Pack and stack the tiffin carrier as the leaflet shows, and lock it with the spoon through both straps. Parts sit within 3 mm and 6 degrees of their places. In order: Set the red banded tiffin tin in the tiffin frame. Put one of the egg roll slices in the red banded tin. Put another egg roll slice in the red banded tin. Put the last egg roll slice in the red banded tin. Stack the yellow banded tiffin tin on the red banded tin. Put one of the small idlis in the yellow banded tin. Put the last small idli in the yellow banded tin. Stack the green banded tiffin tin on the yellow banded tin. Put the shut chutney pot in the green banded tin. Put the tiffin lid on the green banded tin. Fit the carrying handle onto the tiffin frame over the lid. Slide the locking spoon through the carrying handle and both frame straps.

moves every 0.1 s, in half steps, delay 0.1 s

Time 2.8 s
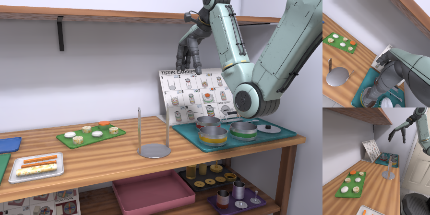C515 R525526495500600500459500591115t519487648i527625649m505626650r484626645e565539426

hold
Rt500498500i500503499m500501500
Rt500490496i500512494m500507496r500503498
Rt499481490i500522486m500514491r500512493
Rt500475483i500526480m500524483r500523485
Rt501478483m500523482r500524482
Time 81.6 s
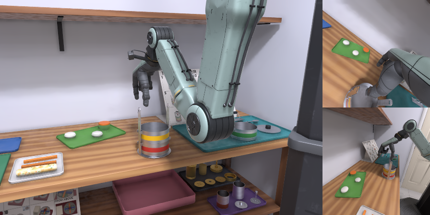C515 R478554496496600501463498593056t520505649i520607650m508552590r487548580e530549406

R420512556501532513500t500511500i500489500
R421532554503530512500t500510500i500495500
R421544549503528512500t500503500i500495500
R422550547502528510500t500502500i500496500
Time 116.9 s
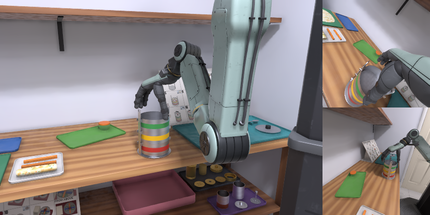C515 R490564486492599508427489568115t520485646i527630646m505629648r483629644e537558395

R488484512505500502500
R493492508503500503500
hold
R500500500
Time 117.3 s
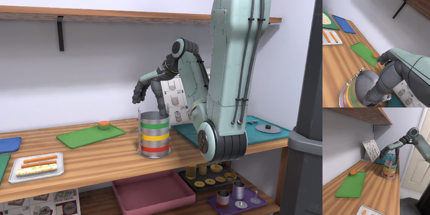C515 R488561488490599511428485568115t520485646i527628648m505629648r483629644e536558397

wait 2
Rm500498500
Ri498499500m500482500r500491501
Rt500501501i496498501m500444484r500455496
Rt500502501i494497501m502430456r502424465
Ri495498501m503448446r503434442
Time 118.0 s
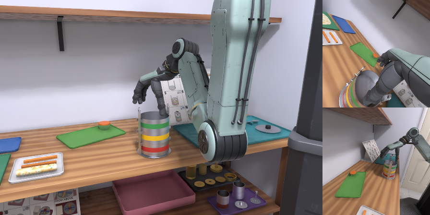C515 R488561488490599511428485568115t520485646i526628648m505618649r483624645e536558397

Rm502478462r503466445
Rr502493470
Rm500499493
Rr500500494
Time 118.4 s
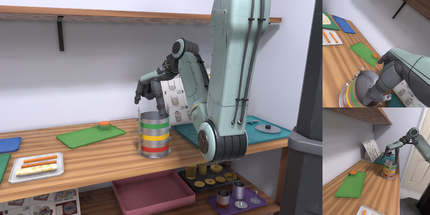C515 R488561488490599511428485568083t520487647i520624649m508553595r487548585e536558397

R492496510503504501500t499504501i499496501m500500496
R480492529506508504500t499507501i499493501
R464488547510510507500t500510501i500491501
R452484564513514509500t500510500i500492499
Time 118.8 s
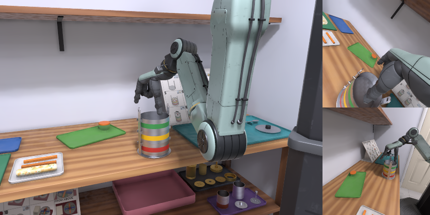C515 R486560491489599513430483570076t519490648i519618651m508553590r487548580e536558398

R445486571516516510500t500510500
R440496576513514509500t500511500
R439508574510512507500t500511500i500498499
R439518574506508504500t500511500i500494500
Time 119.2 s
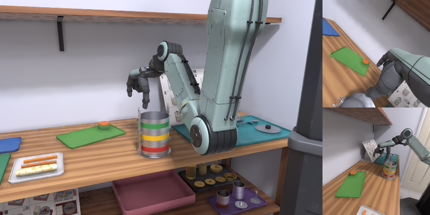C515 R474558507485596523439472574059t519503649i520609650m508553590r487548580e531557407

R438528572503504501500t500504500
R439538570499504498500t500504500i500495500
R440544567497502497500i500495500
R440546565495500498500t500503500
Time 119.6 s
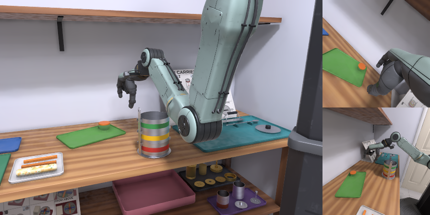C515 R462562521485596525443471577047t519512649i520604650m508553590r487548580e524553418

R438546561492502497500t501512499i501488499m500500497r500500497
R439548559491506495500t500499500i500499500m501500500r500500501
R441546553490508493500t500497500m500500501r500500501
R446544545488512492500
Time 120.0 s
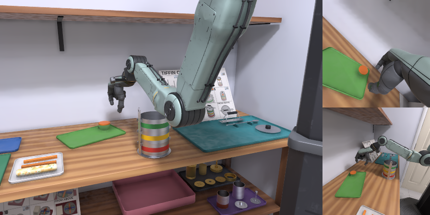C515 R449573535488597519443478579036t520519648i520595650m508553588r487548578e515546432

R449540539485516491500t500498500
R455538532483518492500
R463532526483518492500
R474522516489514494500
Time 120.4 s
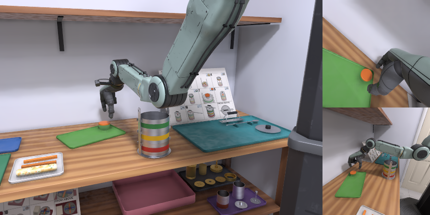C515 R436584545497600507452492587043t520514649i520599650m508553590r487548580e503535445

R484512509494508496500
R493508503497504499500
R496502502
hold
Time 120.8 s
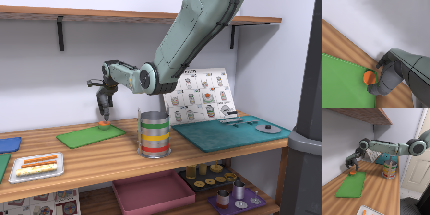C515 R432587547500600500458500591043t520514649i520599650m508553590r487548580e497528450

R500500500500500500500
R500502500
hold
hold
hold
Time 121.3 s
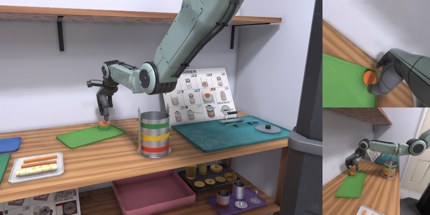C515 R432588547500600500459500591043t520514649i520599650m508553590r487548580e497528450

R499514498
R499528498
R500532500
R500528500
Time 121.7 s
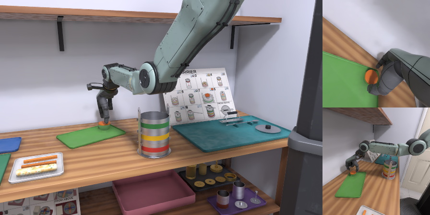C515 R432592547500600500458500591043t520514649i520599650m508553590r487548580e497528451

R500524500
R500516500
R500508500
hold
